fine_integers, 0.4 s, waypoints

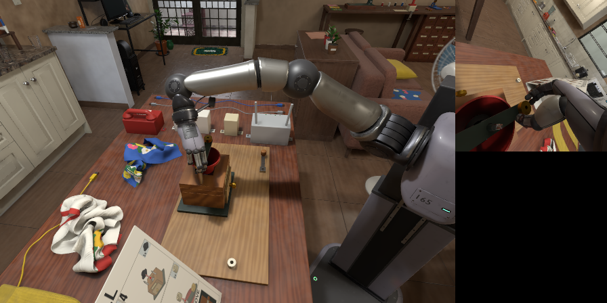R 434 -492 1062, 1 0 -100, 45 89 0, 29, tips 13 18 105, 20 60 105, 6 60 105, -8 33 55. Base. Camera 713 -104 1501, -54 -54 -65, -70 72 -1
43414,-49194,106160,7232,30497,-30,2947,1279,1804,10474,1970,6034,10541,569,5990,10488,-825,3341,5501,0,0,0

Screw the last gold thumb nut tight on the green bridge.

43400,-49215,106091,7477,30447,-1,1961,1279,2404,10474,1970,5534,10541,569,5590,10488,-823,3340,5511,-3,1,1
